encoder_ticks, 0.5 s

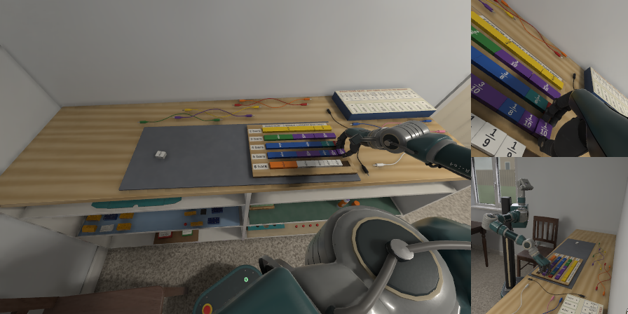R joints 84 126 -107 106 -105 30 -162, 257 -619 39, 4 -2 -100, 87 -49 5, 21, tips 15 28 124, 24 64 125, 6 64 125, -10 43 56, -22 42 51. Torso joints 615. Base. Head -32 52. Camera 113 -46 550, 52 -32 -79, -53 -85 0
3005,3479,836,3253,851,2386,210,21,15,28,124,24,64,125,6,64,125,-10,43,56,-22,42,51,615,0,0,2048,1684,2641

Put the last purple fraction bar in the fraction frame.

3005,3477,828,3250,848,2378,212,26,15,25,124,24,66,125,6,66,125,-10,43,56,-21,41,52,615,0,0,2048,1685,2641
